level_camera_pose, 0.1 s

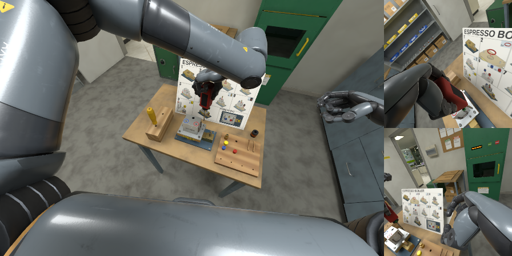R 401 307 271, -75 64 18, 23 1 97, 7, tips 17 29 108, 25 63 109, 6 44 74, -13 41 67. L 59 347 397, 0 100 -1, 87 -1 -49, 35, tips 14 -19 123, 26 -70 125, 6 -71 125, -14 -43 57. Base. Head 5 56. Camera 1433, 0 83 56, 100 0 0
R600577318425564518523501597007t500500500i500500500m500500500r500500500 L515587349500600499587499451035t500500500i500500500m500500500r500500500 B500500500 E500500

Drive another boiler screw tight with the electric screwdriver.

R600577317425564518523501597007 L508583356500600499587499451020t508453480i498525491m500524489
